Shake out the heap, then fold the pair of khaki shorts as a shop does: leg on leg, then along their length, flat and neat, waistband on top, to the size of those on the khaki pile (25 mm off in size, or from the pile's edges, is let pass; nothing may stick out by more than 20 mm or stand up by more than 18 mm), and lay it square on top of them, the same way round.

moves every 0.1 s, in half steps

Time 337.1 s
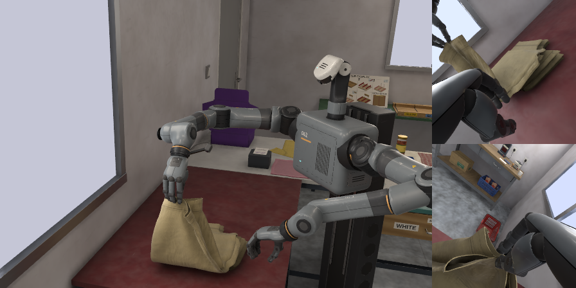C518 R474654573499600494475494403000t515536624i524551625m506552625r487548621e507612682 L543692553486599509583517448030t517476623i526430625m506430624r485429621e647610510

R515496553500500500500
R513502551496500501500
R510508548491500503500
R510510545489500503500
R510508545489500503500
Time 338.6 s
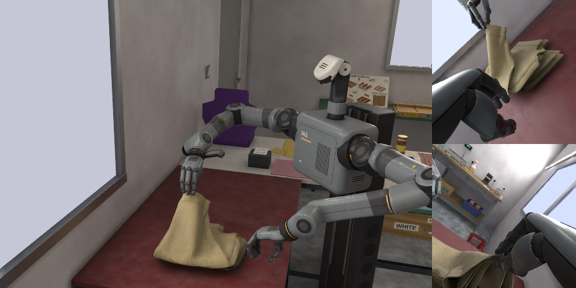C518 R484665611490591459478458412000t515536624i524551625m506552625r487548621e530623731 L543692553486598510583517448030t517476623i526430625m506430624r485429621e647610510

R505518528489500503500
R501508510
R500502500
hold
hold
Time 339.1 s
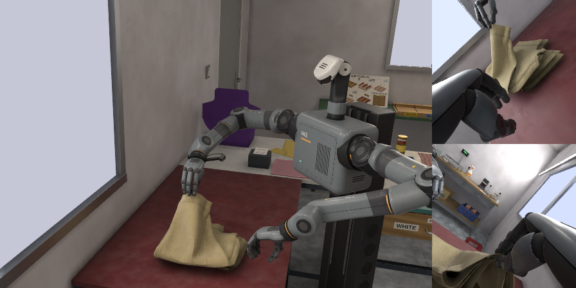C518 R485668615489588454478453415000t515536624i524551625m506552625r487548621e534627734 L543692553486599509583517448030t517476623i526430625m506430624r485429621e647610510

hold
hold
R501500501
hold
hold
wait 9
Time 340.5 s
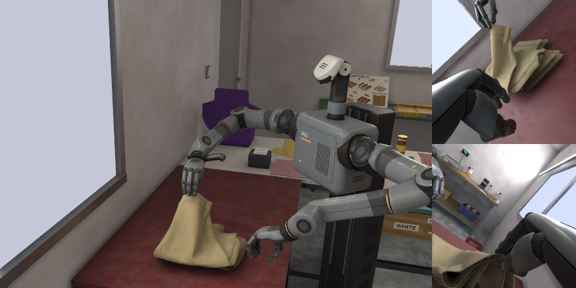C518 R485668615489588454478453415000t515536624i524551625m506552625r487548621e534627735 L543692553486599509583517448030t517476623i526430625m506430624r485429621e647610510

R504510513494500503500
R508524526487500504500
R509530533484500504500
R506528533484500504500
R505528531484500504500
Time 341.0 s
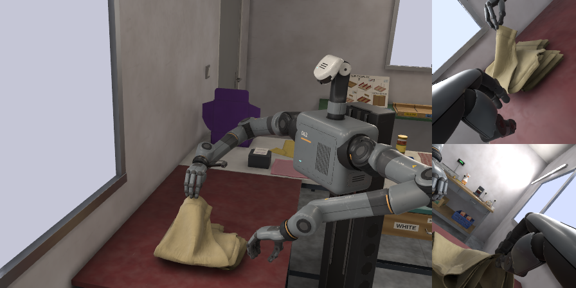C518 R487674621486582444480442421000t515536624i524551625m506552625r487548621e545641738 L543692553486599509583517448030t517476623i526430625m506430624r485429621e647610510

R505530528484500504500
R507530530486500505500
R507530530486500505500
R508534528484500504500m500494497
R509538527483500503500
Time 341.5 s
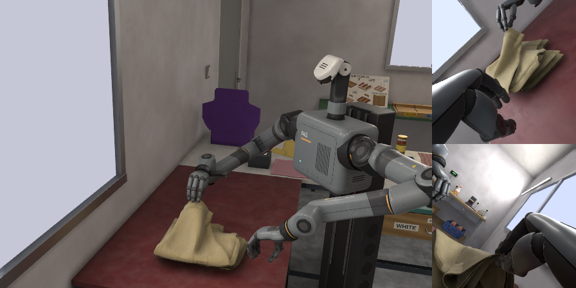C518 R489682629483571432483430431000t515536624i524551625m506552625r487548621e561658737 L543692553486599509583517448030t517476623i526430625m506430624r485429621e647610510

R509538524483500503500
R508538523483500505500
R508540523483500505500
R508536523484500504500
R505522514490500501500
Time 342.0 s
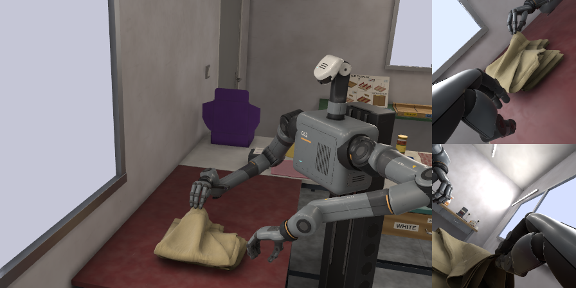C518 R491692634480559422486419443000t515536624i524551625m506552625r487548621e574670731 L543692553486599509583517448030t517476623i526430625m506430624r485429621e647610510

hold
hold
hold
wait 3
R499500499
hold
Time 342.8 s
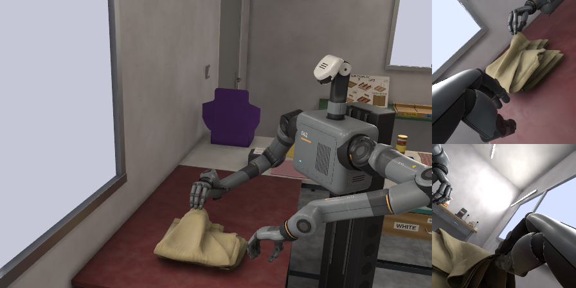C518 R491692634480559422486419443000t515536624i524551625m506552625r487548621e574671730 L543692553486599509583517448030t517476623i526430625m506430624r485429621e647610510

hold
hold
R497488494504500499500 L494490500511494503500t500506500i501494500m500493500r499494500
R496476487510500499500 L489480503521488507500t500512500i501488500m500488500r499489500
R495472486510500499500 L486476503524484508500t500517500i502484500m500484500r499488500
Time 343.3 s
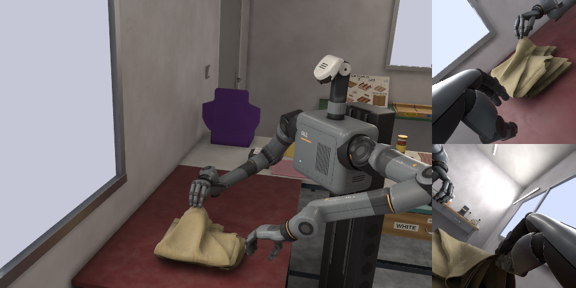C518 R490689632481563424485422439000t515536624i524551625m506552625r487548621e572669732 L542689554482597518586525455046t517484623i526421625m506421624r485421621e648609510

R495474486509500497500 L487478501524484508500t500518500i502483500m500483500r499485500
R495476486511502497500 L487478501525486509500t500518500i501485500m500482500r498483500
R496474484511500497500 L487480504525486509500t500515500i502483499m500482500r498481499
R495474486511500497500 L487480504524484508500t500514499i501486499m500485500r499484499
R495474486510500499500 L487480504524486508500t500509498
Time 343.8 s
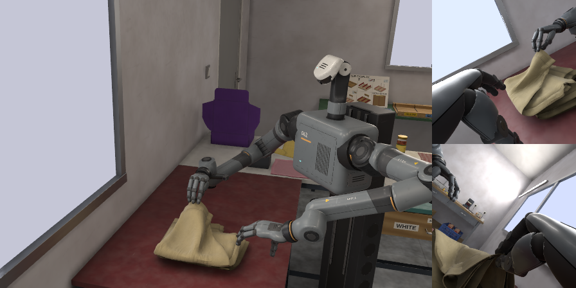C518 R488683629482571431483429432000t515536624i524551625m506552625r487548621e564662736 L538683555471588537588540475096t517510623i529395624m506395625r482395621e649608511

R496474484509500497500 L487480504525486509500
R496474484510500496500e466464511 L489480505525486509500
R496474482511500497500e457468511 L490480504525488509500e523548506
R496474476513500496500 L489480505525488509500e523552506
R493470476514500497500 L486478505525486509500e517540506
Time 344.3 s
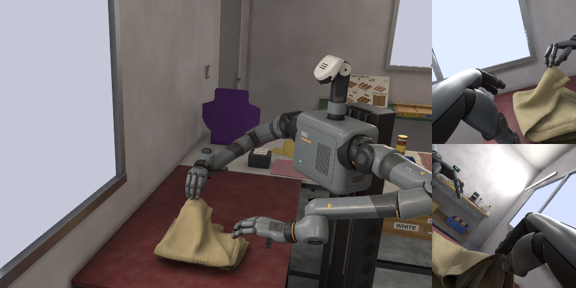C518 R487676624484578440481438424000t515536624i524551625m506552625r487548621e553651739 L534677557458575551587550498096t517513621i529394623m506393625r482393621e654618512

R493476476514500497500 L487480507525486509500e514538506
R495474474511500497500 L489480508525486509500e513540507
R496474473513500496500 L487478507525486509500e514542509
R495472474513498496500 L487480504524486508500e513540510
R493472476513500496500 L489480505524486508500e511540512
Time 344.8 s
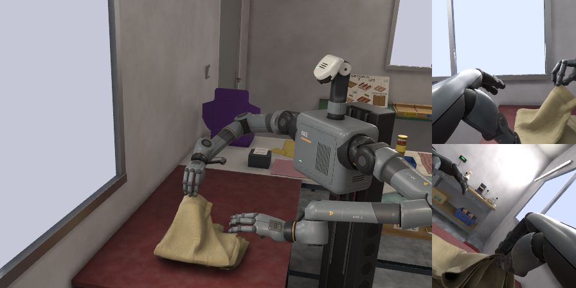C518 R485669617487585450479448417000t515536624i524551625m506552625r487548621e540635737 L530670558445558560581554522096t517513621i529394623m506393625r482393621e658628514

R495474474513500496500 L487480507525484509500e508538511
R495474474513500499500 L487482507525484509500
R493476473513500499500 L487482510525486509500
R493478470513500496500 L486484508525486509500
R494478467513500496500 L486486508524486508500
